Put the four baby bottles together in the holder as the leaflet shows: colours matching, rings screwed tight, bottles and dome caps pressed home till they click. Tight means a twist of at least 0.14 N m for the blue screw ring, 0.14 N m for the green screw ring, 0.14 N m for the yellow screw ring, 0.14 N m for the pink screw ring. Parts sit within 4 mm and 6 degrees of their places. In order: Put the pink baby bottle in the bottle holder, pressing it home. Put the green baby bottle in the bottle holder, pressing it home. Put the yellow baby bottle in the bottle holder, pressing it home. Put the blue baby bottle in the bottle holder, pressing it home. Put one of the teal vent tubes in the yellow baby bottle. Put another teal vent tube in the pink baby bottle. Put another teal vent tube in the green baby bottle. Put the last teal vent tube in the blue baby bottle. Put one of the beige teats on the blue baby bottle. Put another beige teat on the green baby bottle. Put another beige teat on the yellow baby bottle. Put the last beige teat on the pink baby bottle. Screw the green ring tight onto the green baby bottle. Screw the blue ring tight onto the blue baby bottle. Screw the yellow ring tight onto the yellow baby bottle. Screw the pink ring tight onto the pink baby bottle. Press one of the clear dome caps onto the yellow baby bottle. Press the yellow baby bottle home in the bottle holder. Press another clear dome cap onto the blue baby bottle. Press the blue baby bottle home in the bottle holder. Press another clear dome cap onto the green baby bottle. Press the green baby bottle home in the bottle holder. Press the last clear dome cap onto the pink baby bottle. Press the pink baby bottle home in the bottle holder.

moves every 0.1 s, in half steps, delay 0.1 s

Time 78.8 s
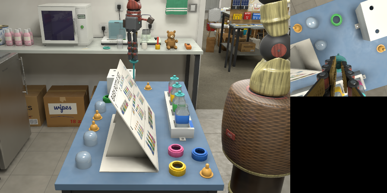C523 R490580569500600501526499596010e583468545

R571488401498488499500
R573488402498488499500
R571488401498490499500
R572488399498490499500
R572490399498488499500
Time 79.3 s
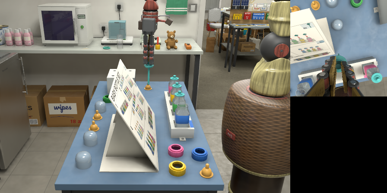C523 R507579544499600501517499599010e600460535

R571490401498488499500
R571490401497488498500
R571492401497490498500
R570494403497490498500
R565496406498490499500
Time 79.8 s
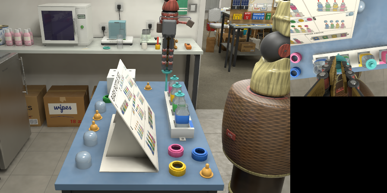C523 R525577520499600501507499600010e616456529

R559500415498490499500
R547506435497492498500
R532510457497496498500
R515508481
R503502495
